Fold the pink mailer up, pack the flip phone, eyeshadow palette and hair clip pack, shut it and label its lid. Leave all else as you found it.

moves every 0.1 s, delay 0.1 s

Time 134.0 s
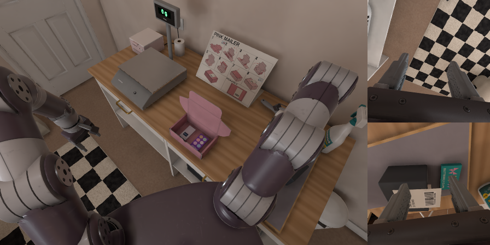C556 R617681348516597480574502568068e572572321 L399666337500600501453501412068e412555298

R519499516495509487500
R513499512498506488500
R507499506500504492500
hold
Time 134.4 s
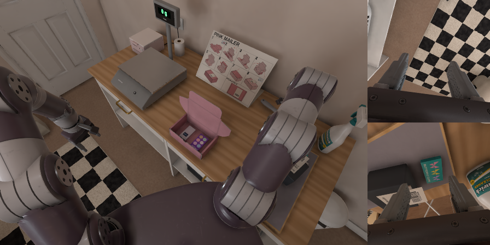C556 R625681354528591470582494557068e572581328 L399666337500600501453501412068e412555298

hold
hold
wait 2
R497499498 L498501499
R496499498 L496501499
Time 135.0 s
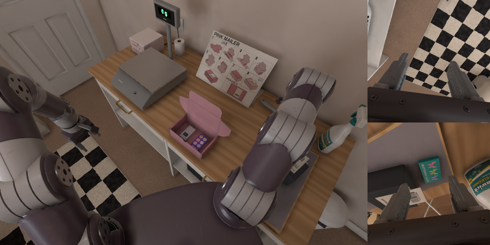C556 R625681355529591470582493557068e572582329 L399666337500600501453501412068e412555298

hold
hold
hold
R511514491498499501500
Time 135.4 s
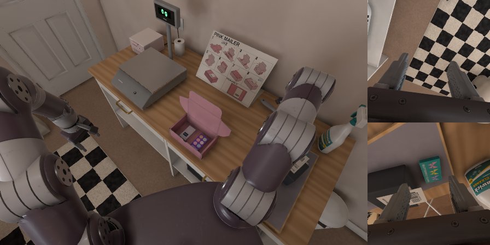C556 R625681355529591470582492557068e572582329 L398666337500600501453501412068e411555298

R522529484497498502500
R519537482
R512538483500499500500
R506534484 L498502499
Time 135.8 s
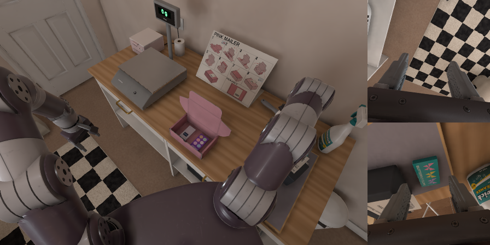C556 R632691351527591468581496558068e577591329 L398666337500600501453501412068e411555298

R503528486
R502520489
R501513492
R500509494
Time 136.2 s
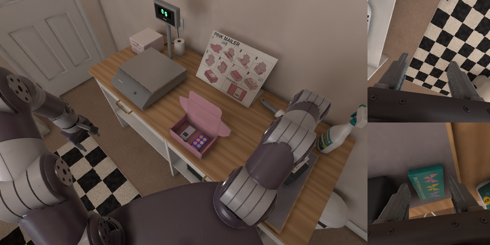C556 R635704346528591468581496559068e581601328 L398666337500600501453501412068e411555298

R499507496
R498503497
R498502497
hold
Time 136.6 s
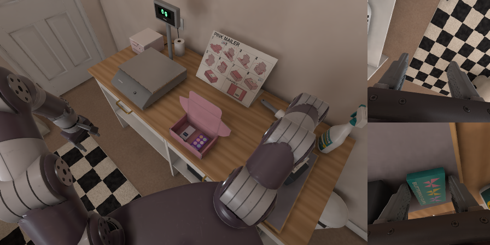C556 R636707345528591468581496559068e582604327 L398666337500600501453501412068e411555298

hold
hold
R498500497500500499497
R498499497500500499497
R498499497500500499497
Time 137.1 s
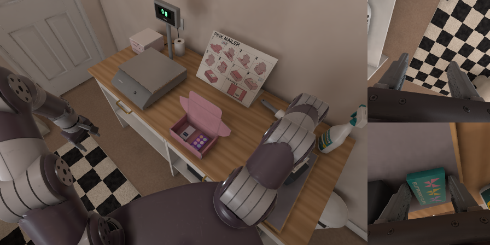C556 R636707345528591468581496559065e582604328 L398666338500600501453501412068e412555298

hold
R498499497500500500497
hold
R498499498501500499497
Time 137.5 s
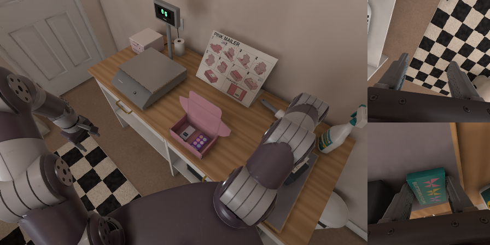C556 R636707345528590468581496559059e582604327 L398666337500600501453501412068e411555298

hold
R498499497500500500497
R498499497
R498499497500500500497
